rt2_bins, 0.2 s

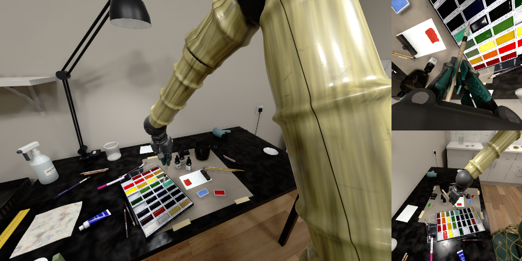R 727 -77 139, 29 -15 -94, 45 89 0, 10. Base. Camera 138 -30 560, 86 -29 -42, -32 -95 0

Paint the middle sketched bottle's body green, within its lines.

0 132 91 127 128 129 110 255 128 128 128
